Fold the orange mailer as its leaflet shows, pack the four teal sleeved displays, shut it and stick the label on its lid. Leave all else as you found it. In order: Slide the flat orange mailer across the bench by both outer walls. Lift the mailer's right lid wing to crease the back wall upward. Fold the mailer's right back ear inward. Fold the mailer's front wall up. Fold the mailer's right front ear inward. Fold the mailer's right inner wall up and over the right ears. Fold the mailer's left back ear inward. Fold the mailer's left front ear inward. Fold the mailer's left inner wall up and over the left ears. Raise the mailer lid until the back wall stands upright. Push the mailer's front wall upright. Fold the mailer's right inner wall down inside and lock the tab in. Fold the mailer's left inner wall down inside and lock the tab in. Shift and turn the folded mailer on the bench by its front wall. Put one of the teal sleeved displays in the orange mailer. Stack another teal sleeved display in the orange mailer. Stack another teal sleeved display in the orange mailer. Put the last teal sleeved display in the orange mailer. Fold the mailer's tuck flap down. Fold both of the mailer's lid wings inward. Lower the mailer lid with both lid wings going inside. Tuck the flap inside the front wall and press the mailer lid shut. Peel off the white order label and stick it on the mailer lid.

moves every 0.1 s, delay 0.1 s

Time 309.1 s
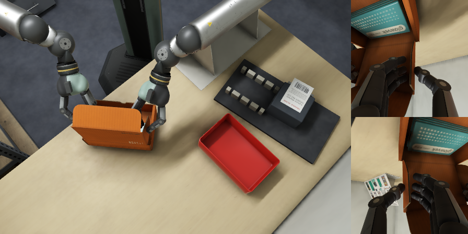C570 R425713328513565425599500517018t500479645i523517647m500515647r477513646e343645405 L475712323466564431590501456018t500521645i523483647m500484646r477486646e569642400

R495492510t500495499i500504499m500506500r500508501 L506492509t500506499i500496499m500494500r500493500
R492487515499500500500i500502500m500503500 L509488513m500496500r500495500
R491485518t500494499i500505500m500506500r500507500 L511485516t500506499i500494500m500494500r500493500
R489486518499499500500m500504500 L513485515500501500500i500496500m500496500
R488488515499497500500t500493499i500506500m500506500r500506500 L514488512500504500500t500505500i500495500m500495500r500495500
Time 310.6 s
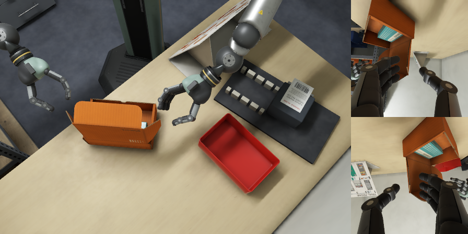C570 R406706340560548437572500569044t500469645i523530647m500530647r477530647e312639433 L496705329424548457550501413043t500531645i523470646m500470647r477471646e582631421

R494502487495484493500t500498500i500502500r500502500 L501502486496516508500t500502500i500498500m500498500r500498500
R499502480495484491500m500501500 L495502480497516509500
R502503475494484491500t500498500i500502500m500502500r500502500 L491502476497516510500t500502500i500498500r500498500
R504503473494485491500r500501500 L488502474497515510500i500499500m500499500
R504503474495485490500t500498500r500501500 L488502475497515510500i500499500m500499500r500498500
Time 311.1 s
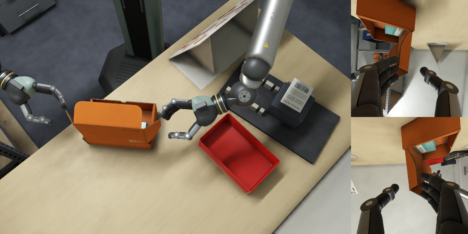C570 R406707327585530456546499589048t500467645i523532647m500532647r477532647e319646425 L492707317406529483519501402047t500533645i523468646m500468647r477468646e572642404

R504502474495485490500r500501500 L488501475496515510500i500499500
R503501477495487492500 L490501478497513509500t500501500m500499500
R503501482496490494500 L492501483498510507500
R501500490497494496500 L495500491498506504500
hold
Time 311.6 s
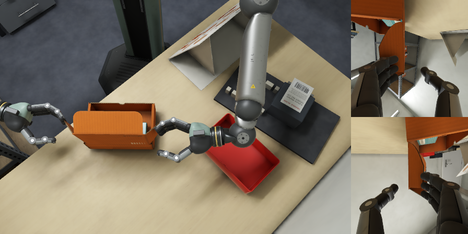C570 R407708318594518472528501596050t500466645i523532647m500533647r477533647e336656413 L488708308401517500500499400049t500534645i523467646m500468647r477467646e553652387

R500498502
R500498502500500500500
hold
hold
R499499501
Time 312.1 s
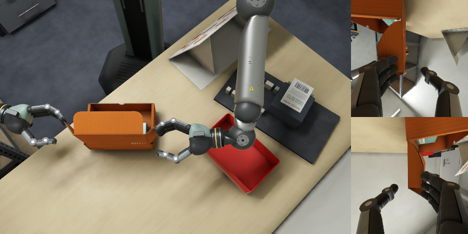C570 R408708318595517472528501596050t500466645i523532647m500533647r477533647e337657413 L488708308401517500500498400049t500534645i523467646m500468647r477467646e553652387

hold
R499498502 L498499502
hold
L499499501
hold
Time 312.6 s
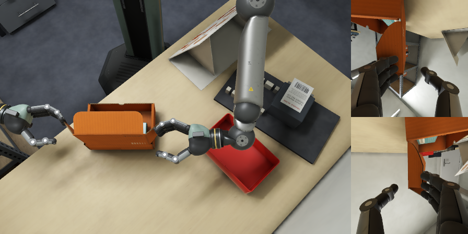C570 R408708318595517472528501596050t500466645i523532647m500533647r477533647e337656413 L488708308401517500500498400049t500534645i523467646m500468647r477467646e553652387

hold
L498498502500501500500
R498498503 L497498502 B501499502
R495499505500501500500 L495498501500501500500 B502498505
R492499506500502500500 L492499501500502500500 B503497509
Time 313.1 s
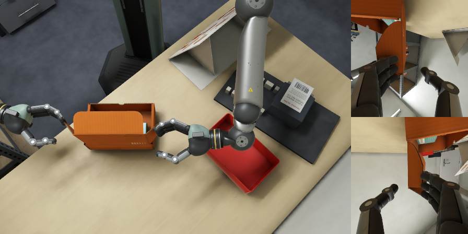C570 R407708318594518472528501596050t500466645i523532647m500533647r477533647e336656413 L488708308401516501499499400049t500534645i523467646m500468647r477467646e552652386

R489499508500503500500 L488499500500503500500 B504496513
R488499510499504500500 L487499500500503499500 B506495516
R486499511499504500500 L485498501500503499500 B507494518
R485499512500504500500 L484498501500504500500 B508493520
R485499513500504500500 L482499501500504500500 B508492521
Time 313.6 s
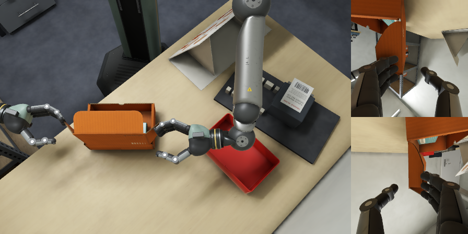C570 R407708318594518472529502596050t500466645i523532647m500533647r477533647e327655410 L488708308401517501499499400049t500534645i523467646m500468647r477467646e550652387

R484499513500504500500 L482499500499504500500 B508492521
R484499513500504500500 L483498501500504500500 B507493521
R486499512500503500500 L485498501500504500500 B507494520
R488499511500503500500 L487499501500504500500 B506494518
R489499509500503500500e491497507 L488499500500503500500 B506495515
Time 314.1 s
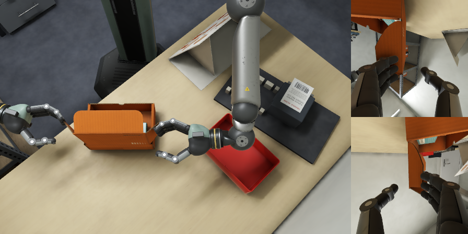C570 R407708318594518472528502596050t500466645i523532647m500533647r477533647e319653405 L488708308401517501499499400049t500534645i523467646m500468647r477467646e546653387

R491499508500502499500e494498505 L489499501500502500500 B505496513
R494499506500502499500 L493499501 B503497510
R497500504 L496499501500501500500 B502498506
hold
hold
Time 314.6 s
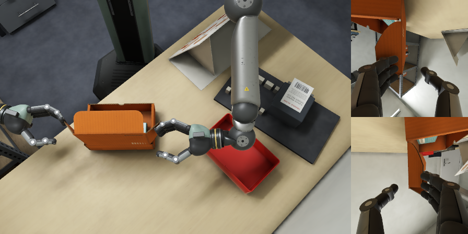C570 R408708318595517472528501596050t500466645i523532647m500533647r477533647e317652402 L488708308401517500500499400049t500534645i523467646m500468647r477467646e545653387

R500499501
hold
hold
R499500497500496500500 L500499505500496500500
R499500492501493500500t500501500i500498500m500498500r500498500 L501499508501492500500t500498500i500502500m500502500r500501500
R501499488501490500500t500503500 L503499512501493499500t500499500i500501500m500501500r500500501
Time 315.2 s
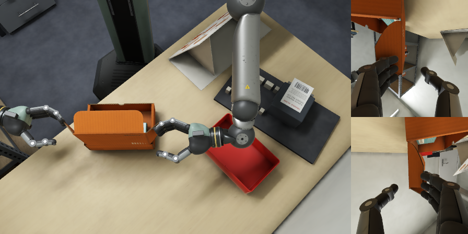C570 R407708316596517478523501597050t500466645i523532647m500533647r477532647e320653400 L488708309402517495505500400049t500534645i523468646m500468647r477467646e551653391

R504499487501489500500t500508499i500495499m500495499r500496499 L501499513t500494499i500503500m500503500r500503500
R509500491500492500500t500514496i500493498m500492498r500493498 L495500512500501500500t500499500i500501500m500501500r500501500
R514501497500495500500t500519495i500490498m500489498r500490498 L489500510500505500500t500497500i500504500m500503500r500504500
R515501503500494500500t500497501i500501501m500500501r500500501 L486500509500507500500t500496500i500503500m500503500r500503500
R513500507500493500500t500493502i500503501r500502501 L486500508500507500500t500489498i500506499m500506499r500506499
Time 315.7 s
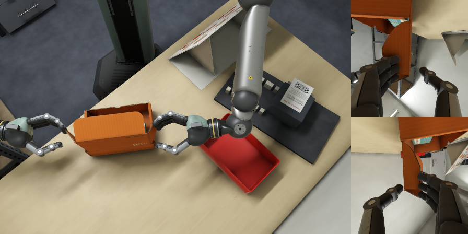C570 R413709313598517493507500600028t500480642i523524645m500525645r477524645e331655392 L486708315402517498502500400041t500530645i523471646m500472646r477470647e554651394

R513500508500493500500t500491503i500504501m500503501 L486500507500507500500t500481495i500509498m500509498r500510498
R514501508500492500500m500501500 L485500505500508500500t500485495
R514501506500491500500 L485501506498509500500t500505502i500499501m500498502r500500501
R513501506499491500500i500499500m500499500r500499500 L486501508496508499500m500494503
R511501511494491500500t500502500 L490503512491506499500m500493503
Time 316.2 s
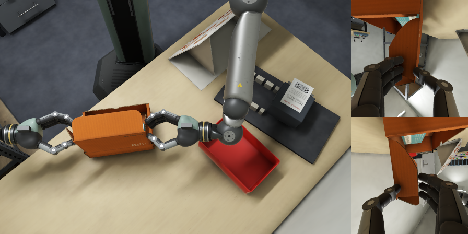C570 R419710315598517508492500600039t500471644i523528646m500528646r477528646e340656387 L479709318402518512488498401028t500522643i523476646m500476646r477474647e548650388

R509502517489492500500t500506499i500497500m500497500r500497500 L494504516486504499500m500495502r500499501
R506503521485495500500t500507499 L498505519484501499500
R503504521482498500500t500507498i500496499m500496499r500497499 L499505520483500499500m500500499r500501500
R501506520481500500500t500498501i500500501m500499500r500501500 L499506518482500499500m500502499
R500507519481500499500t500495501i500501500 L499508515482500500500
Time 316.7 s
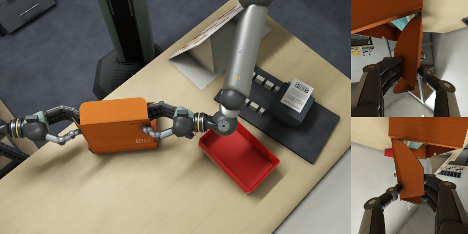C570 R422712324597521509485528595030t500477643i523524646m500525646r477524646e335651388 L478712327403521510484469406037t500528645i523474647m500473647r477473647e555647394

R500508518481499499500t500494503m500501501r500501501 L499509514482500500500
R500510517481500500500t500496502 L500511515482500499500m500502500
R501510516482500500500 L500512514483499499500
R502512517482499500500 L500516514483499499500t500496499r500497501
R503515516482499500500t500503500 L500520514482500498500t500495499i500501500r500497502
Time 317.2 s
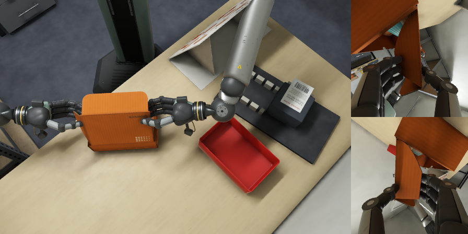C570 R421717332597523501486559579041t500467646i523526646m500526647r477526647e329649391 L477714334402521502485441421046t500538646i523474647m500474647r477480645e560646399

R504516514483499500500t500505499 L501523513482500497500t500485497i500504499m500504499r500500501
R505515513487499500500t500510499 L502524511485500497500t500472494i500508498m500508498r500502500
R506513511491499501500t500513498 L503524508488500497500t500460491i500511497m500511497r500501500
R506511509496498502500t500518498 L504523505491499496500
Rt500522497 Li500505499
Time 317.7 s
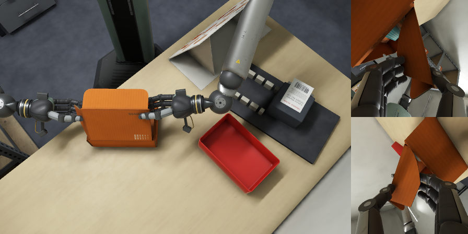C570 R420720335598521494487577563050t500458646i523526646m500526647r477526647e327650393 L476716337402520498487428432052t500551645i523482645m500482645r477489642e562647401

Rt500525497 L505523503
Rt500528496
Rt500530495
Rt500532494
Rt500533493
Rt500529494i500503500m500503500r500504500
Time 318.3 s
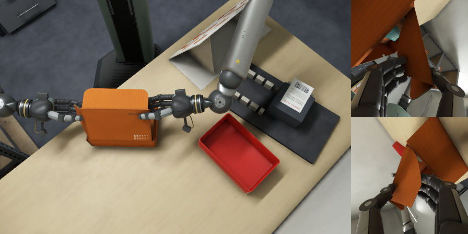C570 R420720335598520494488577562047t500461646i523526646m500526647r477526647e327650393 L476716337402520498487428431051t500551645i523483645m500482645r477490643e562647401

R505509508t500512497i500497500m500496499r500497499 L506520502495501496500
R501508508t500514496i500493499m500493498r500493498 L506517500499501496500
R496506507t500519495i500490498m500490498r500490498 L506512498504501496500
R491502505t500524494i500491498m500491498r500491498 L507506496509501496500
R485500502t500522495i500494498m500496499r500496499 L507502494512501496500
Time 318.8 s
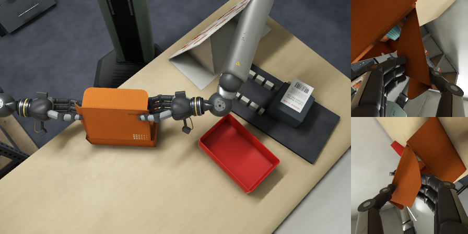C570 R419720337598522496486576564036t500463645i523525647m500517645r477517645e326649393 L476714335402521504483438423042t500541646i523484644m500481645r477482646e560646399

R478499499t500516498i500499499m500505501r500505501 L507498493515501497500r500504498
R477495495501500501500t500500501i500506499m500514502r500514502 L507497492516500498500t500470492m500504499
R482492493504501500500t500491503i500511501m500515502r500515502 L506495491517499500500t500483496i500499500m500501500r500503499
R490491491509503499500t500491502 L507494490517498500500t500497499m500500499r500501500
R495491487514504499500 L507494489517498500500t500509502i500501500m500499500r500499501
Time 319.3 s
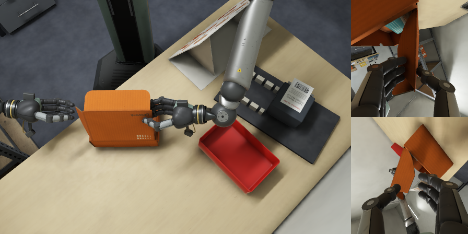C570 R410718334598522496487571569044t500469645i523530646m500530647r477530646e322648396 L478711330403521510482461409022t500522643i523484644m500482645r477482645e557646395

R498490486516504498500 L508493488515496500500t500510502i500499500r500498500
R499491486517505498500 L508494488513495501500t500508501m500499500r500498500
R498491485517505498500 L509495489512494501500t500506500i500498500m500499500r500498500
R498490485517505498500 L509495489512494501500t500502500i500501500m500501500r500501500
R498491486517505498500 L509495489510494501500t500504500i500498500m500498500r500497500
